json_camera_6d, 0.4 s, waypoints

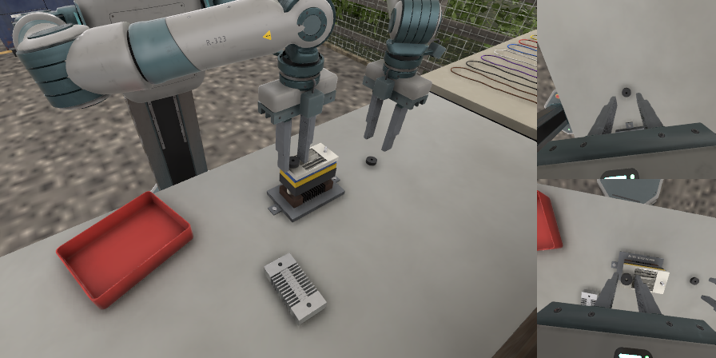R 49 -38 591, 0 71 70, 82 -40 40, 37. L 261 -95 715, 1 72 70, 53 59 -61, 45. Base. Camera 512, -1 -72 -70
{"right": {"position": [0.049, -0.038, 0.591], "rotation": [-0.566, -0.576, 0.590, 0.825, -0.396, 0.404], "gripper": 0.037}, "left": {"position": [0.261, -0.095, 0.715], "rotation": [0.845, -0.377, 0.379, 0.534, 0.586, -0.609], "gripper": 0.045}, "base": [0.000, 0.000, 0.000]}

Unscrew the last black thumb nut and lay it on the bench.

{"right": {"position": [0.049, -0.039, 0.591], "rotation": [0.450, -0.627, 0.636, 0.893, 0.314, -0.322], "gripper": 0.037}, "left": {"position": [0.261, -0.095, 0.715], "rotation": [0.842, -0.381, 0.382, 0.540, 0.584, -0.606], "gripper": 0.045}, "base": [0.000, 0.000, 0.000]}
